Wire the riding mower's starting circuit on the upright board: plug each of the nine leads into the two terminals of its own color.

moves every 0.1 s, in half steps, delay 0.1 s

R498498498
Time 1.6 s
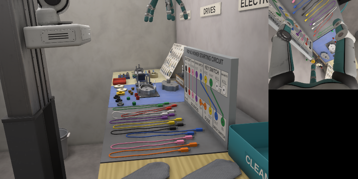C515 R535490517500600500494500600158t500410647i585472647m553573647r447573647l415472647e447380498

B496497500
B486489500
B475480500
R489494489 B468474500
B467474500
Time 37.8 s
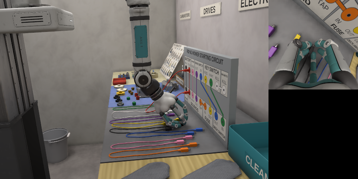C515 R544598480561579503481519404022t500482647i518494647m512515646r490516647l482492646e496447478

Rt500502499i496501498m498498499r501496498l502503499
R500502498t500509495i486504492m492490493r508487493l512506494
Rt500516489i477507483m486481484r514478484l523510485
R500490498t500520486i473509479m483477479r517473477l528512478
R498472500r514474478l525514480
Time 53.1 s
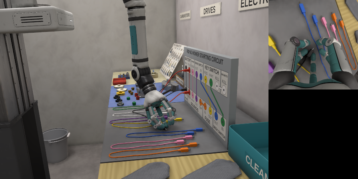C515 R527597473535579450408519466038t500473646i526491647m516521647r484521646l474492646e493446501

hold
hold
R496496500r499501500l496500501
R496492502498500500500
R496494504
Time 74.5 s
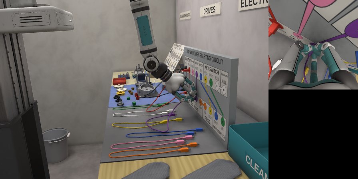C515 R563580507574567501481523405004t500491641i506498640m504507640r496512643l489491643e492439500

R516496501503500490500
R510496499501500482500
R508494498501500486500
R506494500
hold
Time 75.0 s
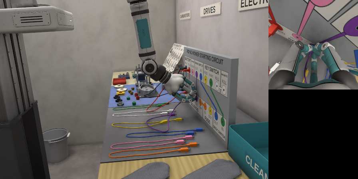C515 R564580507579562502483525405004t500491641i506498639m504507640r496512643l489491643e492442500

hold
R504494498t500516487i477507479m485478477r516473474l528515473
R500494498t500504496i492502493m495490492r506486489l514509489
Rt500488504i512496505m507508504r494503501l494501501
R500494498t500482506i519494507m512515506r489510504l486499504
R498492498t500485505i519494507m511514506r488510504l484499504
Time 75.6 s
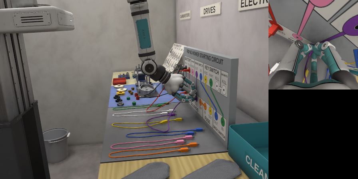C515 R564579507579561502483525405012t500486642i509497641m507510642r494515643l487490643e492442500

R500490500i521494507r488509504l485500504
R502488498i520494505r496503501l494501501
R500486498i520493505l499501500
R492480498i520493505r502499499l502501499
R482474497500500502500i518494505r502499500
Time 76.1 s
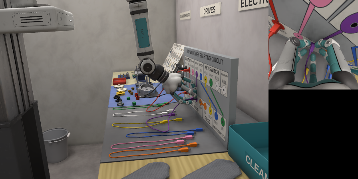C515 R562578507579561502483525405039t500473647i521494644m516522647r482523647l472491647e492440501

R464468496499502510500i515495504
R450464497501502520500i509497503
R438474505500502528500i495502499
R433492512500502532500i489504498
R443524523500502532500i488504497
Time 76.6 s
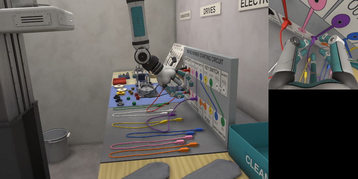C515 R549571508568573501478522405038t500473647i536489649m516522647r484522647l474491646e488424502

R456552528500502530500
R473570523499502522500
R485576509499500512500
R492566496
R497548488
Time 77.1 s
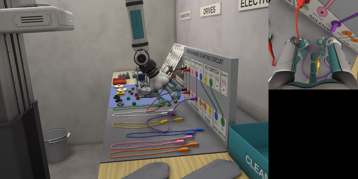C515 R541586513553585499473516405038t500473647i526492646m516522647r484522647l474491646e489433507

R499526486
R499508486
R499500490
hold
hold
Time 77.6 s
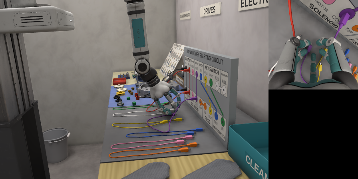C515 R540594510553585500473516405038t500473647i526492646m516522647r484522647l474491646e491440505

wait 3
R518502503
R536510508
R528514506
R506514500500500498500
R486508497500492494500
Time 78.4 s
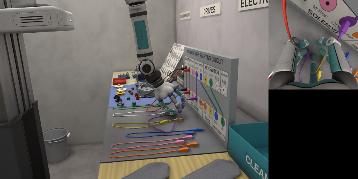C515 R546596511553585499473516405038t500473647i526492646m516522647r484522647l474491646e491444505

R474502497501484488500
R470500494501482486500
R476500497501484486500
R486498497502490492500
Rr499500500
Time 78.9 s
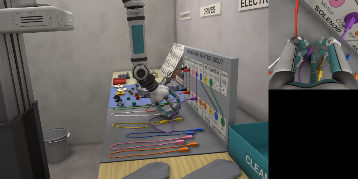C515 R540597511561579507487519403037t500473647i526492646m516522647r485522647l475491646e492446503

R500498498
hold
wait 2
R500500498t500503500i497501500m498497500r501497500l502501500
R500502498t500507500i494502500m496494500r504494500l505502500
R498504498t500510500i491503500m494492500r505492500l508503501
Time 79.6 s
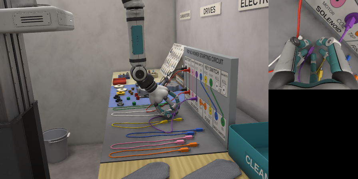C515 R540597511561579508488519403035t500475647i525492646m515521647r486520646l476492646e492447503

R498504500t500505500i495501500m497496500r503496500l509503501
R498504500t500505500i495501500m497495500r499500500l498500501
Rt500502499i497501498m498497498r501496498l502502498
Rt500510495i487504493m491488492r507487493l512506492
R498498498t500516490i477507485m486481484r514478485l523509485
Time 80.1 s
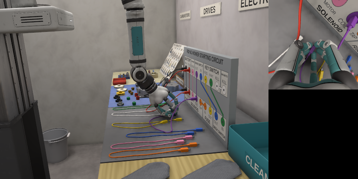C515 R540598511561579508488520403018t500484646i517495646m510513646r491516646l482493646e492447503

R498480498t500520486i473509479m483477478r517473477l529512478
R498462498t500515489i479507483m487482483r513475480l524513481
R500444502m488483485r512477481
R498438506t500508495i487505491m492489491r507483487l516511488
R498456504t500507496i488504492m492490492r507483489l516510489
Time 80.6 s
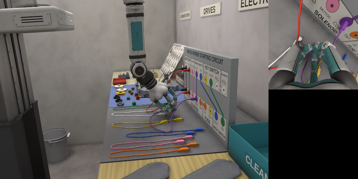C515 R540589512561579508488520403004t500491642i509497641m505506641r497512644l488492643e491437504

Rr507483488
Rt500508495i487505491
hold
R498494498t500507495i488504492r507484488l515510489
R498470498500502498500m493491493r506484489
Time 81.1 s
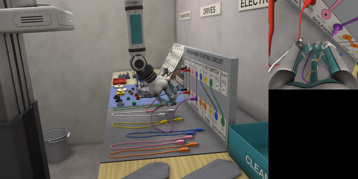C515 R540586512561579508488520403005t500491642i509497642m505506641r496513644l488491644e491435504

R498444496500504496500t500507496i489504492l514510490
R500422494500504494500
R504410494500506494500i488504492m492490492l515510489
R510406495500508494500t500508495i487505491m492489491r508482488l516510488
R516406495500508494500t500510493i484506489m490487489r509480485l519511486
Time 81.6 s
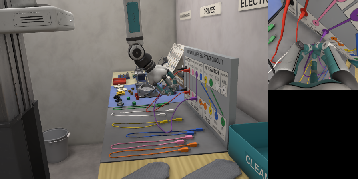C515 R541567512565576506485520403005t500491642i509496642m505506641r496513644l488492644e485417503

R520410493500506494500i484506488m490487488l519512485
R525420491500506494500m490487489l519511486
R533452484500508494500
R543484478500506494500
R549506481500504496500l519512485
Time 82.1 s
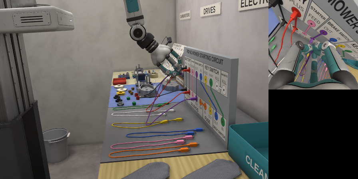C515 R548549510569573502480522404004t500491642i509497642m505506641r496513644l488492644e480405500

R547512485m490487488
R532506492500502498500
R516500497
R506496498r509480484
Rt500510493
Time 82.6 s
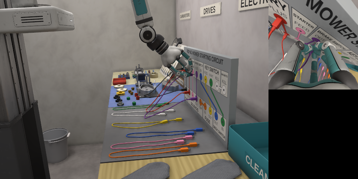C515 R559551507570571500478522405004t500491642i509497642m505506641r496513644l488492644e483409498

R498498498
Ri483506488l520512485
Rm490486488r510479484
R498498498
hold
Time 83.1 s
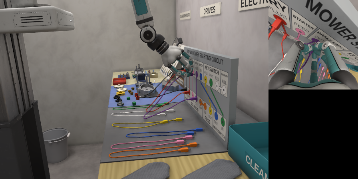C515 R559551507570571500478522405004t500491642i509497642m505506641r496512644l488492644e483409498

hold
hold
R502498498
R506498498500498498500
R506498498
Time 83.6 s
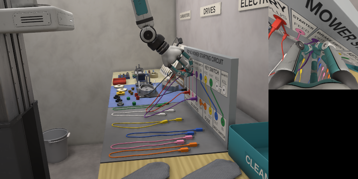C515 R559551507570571500478522405004t500491642i509497642m505506641r496512644l488492644e483409498

R506498498
R506498498
R506498498
hold
R504496498t500512491i481507485m488484485r511477481l522513482
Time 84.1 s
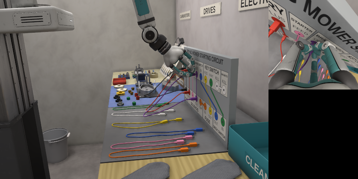C515 R561551507571571501479522405004t500491642i509497642m505506641r496512644l488492644e484410498

hold
hold
Rt500512491i480507484l523513481
Rt500519485i472509475m483477475r516470470l531516471
R504498498500500498500t500520484i471510473m482476473r517469468l532517469
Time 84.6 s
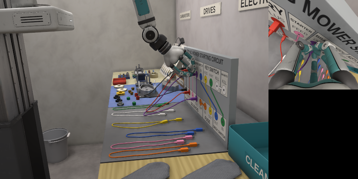C515 R561551507570571501479522405004t500492641i509497641m505506641r496512644l488492643e484410498

R506498498500500496500i471510472m482475472r517469467l532517468
R506498498500500496500
R508498500500500494500
R512500501500500494500
R514500499500500494500
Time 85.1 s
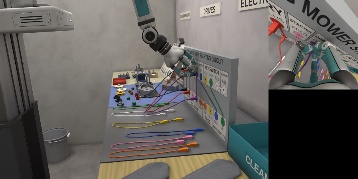C515 R562551507572569501479523405003t500492641i508497641m505506641r497512643l489491643e484412498

R514498499
R514498499500500496500
R516498499l532517468
R518498499
R520498499t500520484
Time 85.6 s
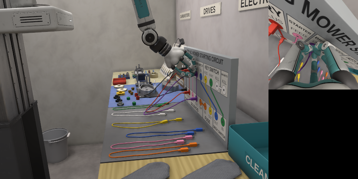C515 R563551507574567501480523405003t500492641i508497641m505506641r497512643l489491643e485413498

R520498499500500496500
R514496499501500490500
R512494499501500488500
R508494500
R508494498
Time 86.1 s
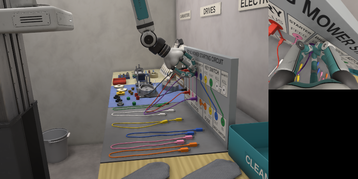C515 R563551507577563501481524405003t500492641i508497641m505506641r496512643l489491643e485414499

R508494498
hold
hold
R504494498t500512492i482506486m489485486r511481484l520511485
R500494498t500501499i498501499m499498499r501498499l502501499
R498494498t500499500i501500500m500501500r500501500l499500500
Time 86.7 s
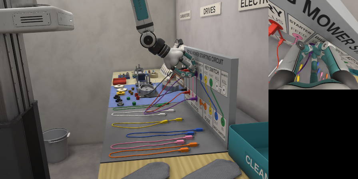C515 R563551507578563501481524405004t500492642i509497642m505506641r496513644l488491644e485414499

R498494498
R498494498t500500499m500500499r500499499l500500499
R498492498t500500499i500500499m500500499r500499499
R494490498t500497499i503499499m502503500r499501499l498499499
R490490497t500490502i511496502m507509503r494505500l490500501
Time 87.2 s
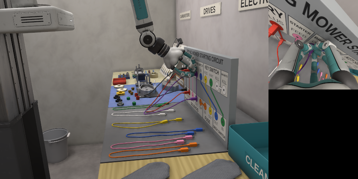C515 R563549507578562501481524405010t500488642i512496642m506509641r494516645l485490644e485413499

R482486497t500488504i513496504m508510504r492505501l488500502
R472478496t500489504m507509504r492505502l491501502
R458470498502504502500t500493503i506498503m505506503l496501502
R446468493502506504500t500496501r497502501
R443474481502508506500m502502501l500501501
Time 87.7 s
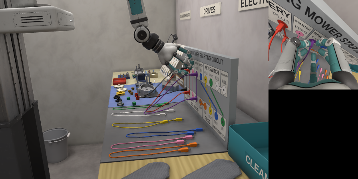C515 R554543506577564499479525405035t500474646i524492646m515520646r485521646l474491646e480405499

R450490465502510506500i501500500
R469520444500512508500i501500500m501501500
R486544427500512508500
R494556420502512508500m500501500
R496558418502510508500
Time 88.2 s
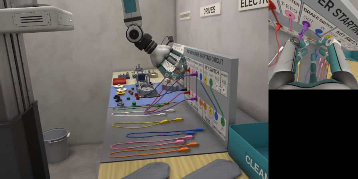C515 R547551491572569492467524408037t500474646i525492646m516521646r485522646l475491647e483407492

R494558418502510508500
R494556418502512506500
R497556416502512506500
R497558416502510508500
R496558418500510508500
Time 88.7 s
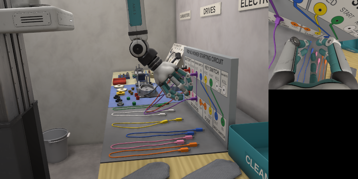C515 R546567468566574486457522413037t500474646i525492646m516522646r485522646l475491647e490420476

R496558420500512508500
R496560426502512508500
R495562436502510506500
R496564458500508504500
R497564478500504504500
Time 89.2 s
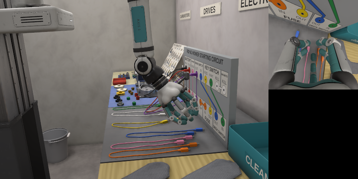C515 R546583450559578481448520417037t500474646i525492646m516522646r485522646l475491647e493432465

R498546492500502502500
R498524500
R498508502
hold
hold
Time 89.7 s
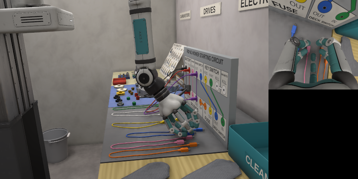C515 R546592449558579480446519418037t500474646i525492646m516522646r485522646l475491647e494442463

hold
hold
hold
hold
R500498500
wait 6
R498508500500498500500
R496518500500496500500
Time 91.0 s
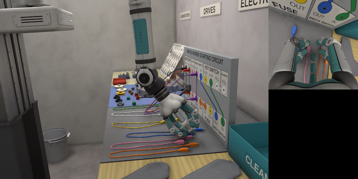C515 R546593449558579481447519417037t500474646i525492646m516522646r485522646l475491647e494443463

R496520500
R498516500500498498500
R498510500500486498500
R498504500500474500500
R498500500500470500500l499500500
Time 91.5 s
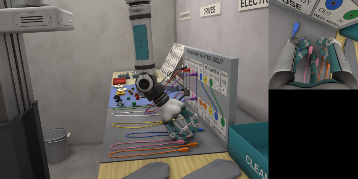C515 R546597449560579487456519412037t500474646i525492646m516522646r485521646l475491646e494447460

R498500500500470500500
R498500500500470500500l498501500
R498500500502472500500r499501501
R498500500502482500500
Rl497500501
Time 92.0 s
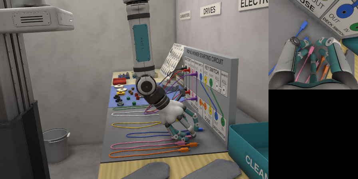C515 R546597450561579502479519404037t500474646i525492646m516522646r485521646l475492646e492447453

hold
hold
R500500500t500502501i497501501m498498501r501498501l501501501
R502502500t500506501i494502501m496495501r503495501l505502501
R502504500t500509500i491503500m494492500r505493500l508503500
R500506500t500506499i494502499m496495499r503496500l504502500
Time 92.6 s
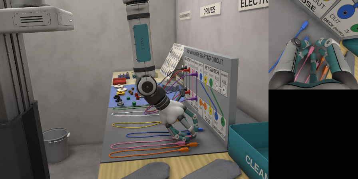C515 R546598450561579503480519404027t500479647i521493647m513518647r488517647l480493647e492448453

Rt500506500i494502499m496494499r499500500l499500500
R500502500t500505497i492502495m495493495r503493496l506504496
Rt500512492i482506488m489484488r510483488l517508489
R500498500t500518486i474508479m484478479r516475479l527511480
R498480500t500516489i477508482m486481482r514475479l526512480
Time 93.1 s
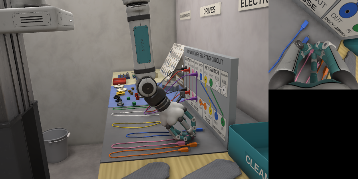C515 R546599450561579503480519404006t500489642i508497641m505507641r495513643l488492643e492448453

R498462500l524514481
R498444500t500511493i483506488m489485487r511479484l521513484
R498436500t500506496i489504492m493490492r507484489l515511489
R498458500
R498486500
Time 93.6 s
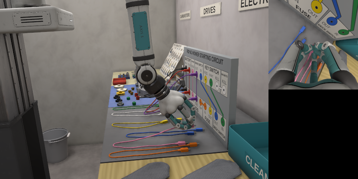C515 R546586450562579503480519404006t500490641i508497641m505507641r496513643l488491643e491436453

Rt500508495i487505491m492488490r508482487l517511488
hold
R494498500
R470492498
R440486497502500498500
